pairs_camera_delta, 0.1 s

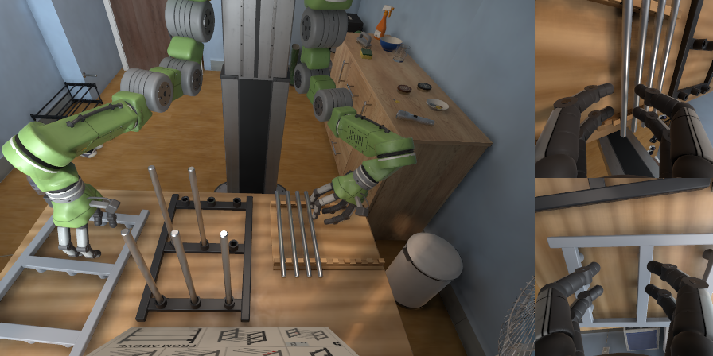R -388 133 642, -7 71 70, -7 70 -71, 61, tips 18 -39 147, 18 39 147, -18 39 147, -18 -39 147. L 148 96 779, -55 60 58, -83 -37 -41, 27, tips 18 21 146, 18 -21 146, -18 -22 146, -18 21 146. Base. Camera 666, 6 -71 -70

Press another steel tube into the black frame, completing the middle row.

R: position x=+0 y=+0 z=+0 grip=+1 thumb thumb_x=+0 thumb_y=+0 thumb_z=+0 index index_x=+0 index_y=+0 index_z=+0 middle middle_x=+0 middle_y=+0 middle_z=+0 ring ring_x=+0 ring_y=+0 ring_z=+0 | L: position x=+0 y=+0 z=+0 rotation rx=-0.1 ry=+0.1 rz=+0.0 grip=-1 index index_x=+0 index_y=+0 index_z=+0 middle middle_x=+0 middle_y=+0 middle_z=+0 ring ring_x=+0 ring_y=+0 ring_z=+0 | base forward=+0 left=+0 turn_left=+0.0
